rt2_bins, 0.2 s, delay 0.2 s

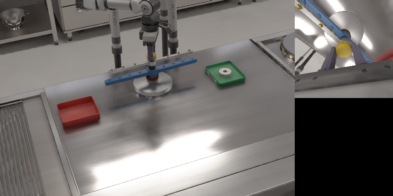R 705 -34 154, 0 -1 -100, 95 -30 0, 39. Camera 2325 -223 1152, -80 8 -60, 13 99 -4

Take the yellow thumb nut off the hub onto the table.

0 128 128 128 129 128 208 194
